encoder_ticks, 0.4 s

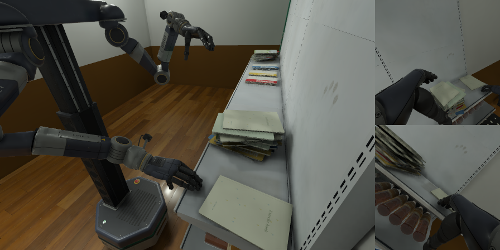R joints 54 60 -122 84 -33 -37 111, 589 -188 -13, 49 6 -87, 86 11 49, 96, tips 15 -12 123, 21 104 125, 4 107 125, -12 107 122, -27 102 103. L joints 45 44 -23 114 62 -89 14, 499 196 323, 27 -52 -81, -90 16 -40, 96, tips 15 12 123, 21 -106 124, 4 -106 125, -13 -107 122, -28 -104 102. Torso joints 737. Camera 772 -516 452, -36 76 -53, 92 39 -6
2657,2732,660,2999,1675,1631,3310,96,15,-12,123,21,104,125,4,107,125,-12,107,122,-27,102,103,2555,2548,1785,3345,2752,1040,2204,96,15,12,123,21,-106,124,4,-106,125,-13,-107,122,-28,-104,102,737

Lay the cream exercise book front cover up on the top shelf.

2606,2694,686,2922,1650,1646,3328,96,16,-12,123,21,106,125,4,106,126,-12,106,122,-28,104,102,2553,2548,1783,3336,2749,1045,2199,96,15,12,123,21,-106,124,4,-106,125,-13,-107,122,-28,-104,102,738
